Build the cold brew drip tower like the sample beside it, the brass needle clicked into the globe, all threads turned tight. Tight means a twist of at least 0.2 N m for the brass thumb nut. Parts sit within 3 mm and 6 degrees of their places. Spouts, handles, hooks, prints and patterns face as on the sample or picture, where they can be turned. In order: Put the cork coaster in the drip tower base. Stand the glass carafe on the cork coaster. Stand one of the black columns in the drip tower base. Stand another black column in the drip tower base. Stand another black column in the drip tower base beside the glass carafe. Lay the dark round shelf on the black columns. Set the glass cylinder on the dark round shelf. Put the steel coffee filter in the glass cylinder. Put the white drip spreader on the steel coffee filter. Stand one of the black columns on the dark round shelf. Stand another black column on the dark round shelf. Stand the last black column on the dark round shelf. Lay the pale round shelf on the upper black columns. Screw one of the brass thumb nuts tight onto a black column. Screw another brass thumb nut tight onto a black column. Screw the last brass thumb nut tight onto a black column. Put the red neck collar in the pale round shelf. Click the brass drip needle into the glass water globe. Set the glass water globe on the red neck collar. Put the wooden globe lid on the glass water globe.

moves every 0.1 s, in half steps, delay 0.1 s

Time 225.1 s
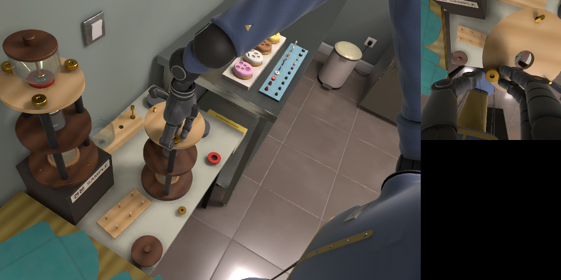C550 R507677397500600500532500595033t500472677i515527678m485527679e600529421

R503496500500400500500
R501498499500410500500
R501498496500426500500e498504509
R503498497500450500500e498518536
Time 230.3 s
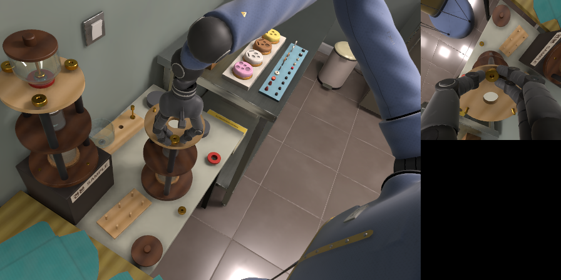C550 R507677398499600500400499509020t500478677i515521678m485519678e595568460

R500498494500558500500e505466480
R501498496500532500500
hold
hold
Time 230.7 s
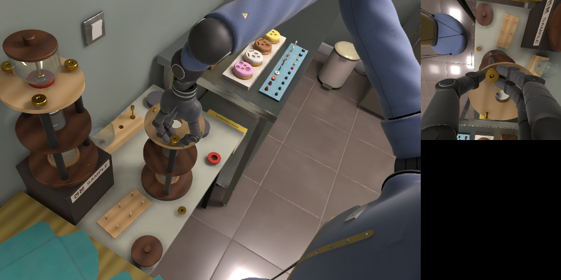C550 R507677398499600500410499544020t500478677i515521678m485519678e596564457

R500498497
Rt500502500m500498500
R500498497500498500500t500501500i500499500m500499500
R500498497500496500500t500499500i500501500m500501500
R500498497501496499500t500498500i500502500m500502500
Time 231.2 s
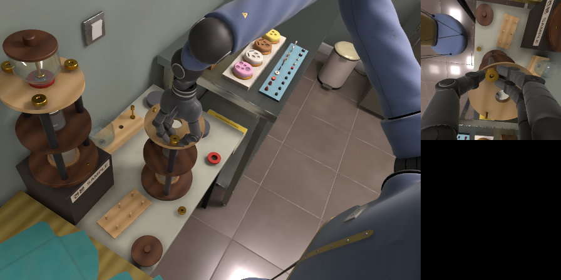C550 R507677398499600500409499542020t500477677i515521678m485519678e596564457

R500498497501492499500t500497500i500504500m500504500e500494494
R500498497500474500500t500496500i500505500m500505500e504492496
R500498497501452501500t500496500m500507500
R500498497500430500500m500505500e504486493
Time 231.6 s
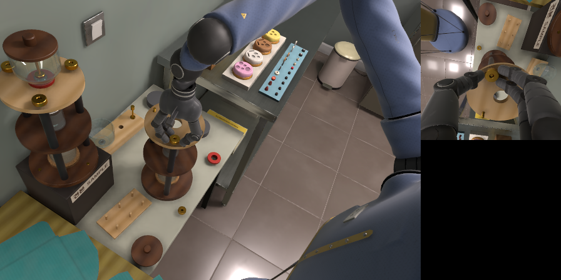C550 R507677398500600500406500533027t500474677i515525678m485522678e596563456

R500498497500414500500
R500496497500408500500e505480488
R500498497500406500500
R499498499500406500500e505480486
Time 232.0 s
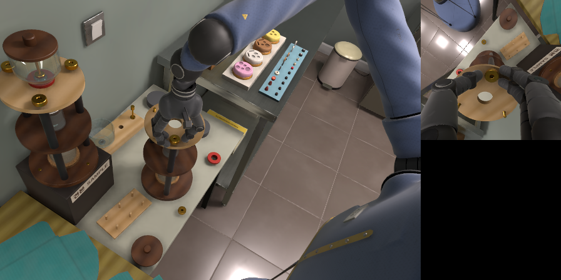C550 R507677398500600500404500472033t500471677i515527678m485527678e597558453

R499498499500406500500
R500496497500406500500e505476483
R500498497501406501500
R498496496501406501500e503478481
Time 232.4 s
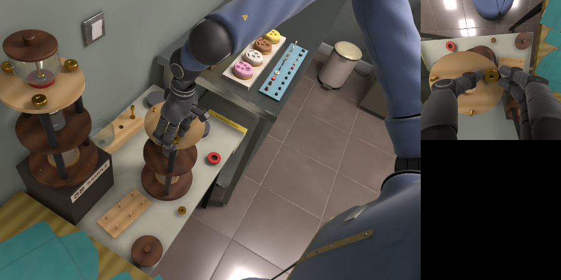C550 R507677399500600500455500411033t500471677i515527678m485527678e598551448

R500498497500406500500e503478479
R498496496500406500500
R498498496500406500500e502478477
R498498496500406500500
